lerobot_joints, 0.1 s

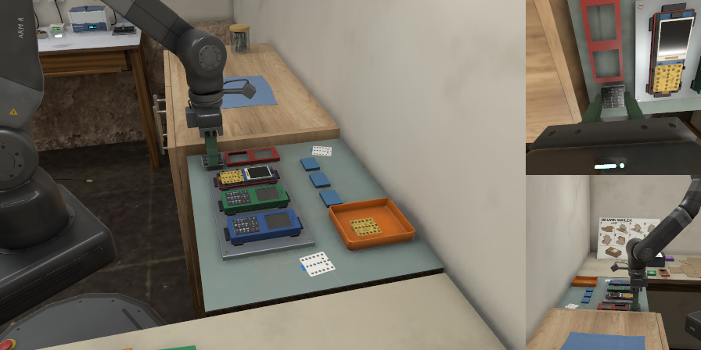R joints 15 27 106 -1 47 19, 409 -161 24, 0 -1 -100, -55 -84 1, 39. Torso joints 322. Camera -47 -774 469, 59 59 -55, 70 -71 -1
{"j1.pos": 14.8, "j2.pos": 26.6, "j3.pos": 106.3, "j4.pos": -0.6, "j5.pos": 47.2, "j6.pos": 18.7, "grip.pos": 36, "t1.pos": 321.8}

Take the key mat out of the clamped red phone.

{"j1.pos": 14.8, "j2.pos": 27.6, "j3.pos": 106.8, "j4.pos": -0.3, "j5.pos": 45.6, "j6.pos": 18.4, "grip.pos": 33, "t1.pos": 321.9}
